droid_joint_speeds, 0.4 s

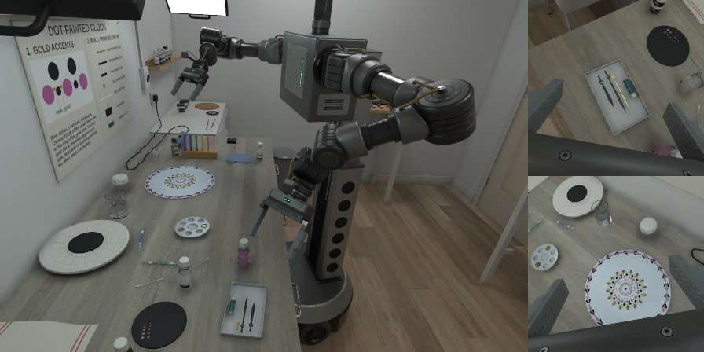R joints 84 52 -71 128 -67 -21 -58, 542 -193 1130, 55 44 -71, 62 -78 0, 110. L joints 89 99 -121 130 -34 -52 -48, 358 577 956, 53 36 -77, 56 -83 0, 110. Torso joints 814. Base. Camera 534 1137 1436, -23 -86 -46, -97 23 5

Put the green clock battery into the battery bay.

[-0.05, 0.07, 0.01, -0.03, 0.04, 0.00, -0.08, 0.00, -0.01, -0.02, 0.00, -0.12, 0.04, 0.07, -0.16, 0.00, 0.000, 0.000, 0.000, 0.000]
